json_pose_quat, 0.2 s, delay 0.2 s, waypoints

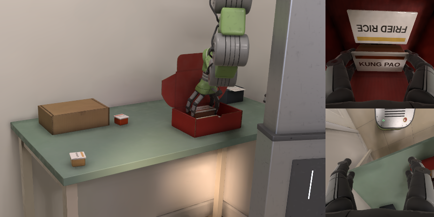R 383 -180 141, 0 0 -100, 0 100 0, 126, tips 18 -74 147, 18 74 147, -18 74 147, -18 -74 147. L 514 134 65, 19 8 -98, -37 93 0, 108, tips 18 62 147, 18 -61 147, -18 -62 147, -18 62 147. Base. Camera -1239 690 634, 93 -20 -30, -20 -98 3
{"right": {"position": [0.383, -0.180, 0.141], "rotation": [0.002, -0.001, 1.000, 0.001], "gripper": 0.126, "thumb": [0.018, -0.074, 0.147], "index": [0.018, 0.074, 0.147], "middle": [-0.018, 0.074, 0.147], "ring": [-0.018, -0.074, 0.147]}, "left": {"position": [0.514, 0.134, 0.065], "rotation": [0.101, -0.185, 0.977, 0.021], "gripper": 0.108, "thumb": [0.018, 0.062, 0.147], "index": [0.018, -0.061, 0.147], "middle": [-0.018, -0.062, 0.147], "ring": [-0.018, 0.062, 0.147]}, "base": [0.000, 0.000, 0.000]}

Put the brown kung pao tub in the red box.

{"right": {"position": [0.383, -0.179, 0.141]}, "left": {"position": [0.513, 0.135, 0.041], "rotation": [0.102, -0.182, 0.978, 0.020], "gripper": 0.093, "thumb": [0.018, 0.053, 0.148], "index": [0.018, -0.045, 0.149], "middle": [-0.018, -0.045, 0.148], "ring": [-0.018, 0.046, 0.149]}}
